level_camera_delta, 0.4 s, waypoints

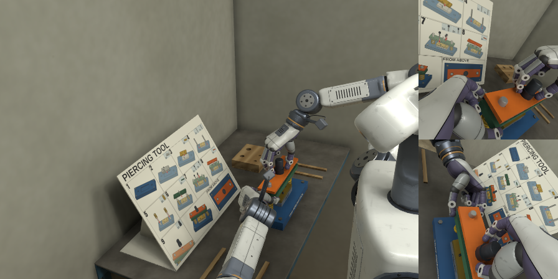R 178 676 1127, 0 100 1, -95 0 -31, 38, tips 15 20 124, 24 73 125, 6 73 125, -10 40 60, -22 40 54. L 129 718 1040, 61 47 64, 73 0 -69, 32, tips 15 -14 124, 15 -79 126, 6 -43 71, -10 -40 64, -21 -39 57. Base. Camera 1632, -3 45 89, 100 6 0

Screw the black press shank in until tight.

R500501500500406499499t500500500i500500500m500500500r500500503l500500503 L500500500500500500485t503466492i503533491m500500495r500500495l501499497 B500500500
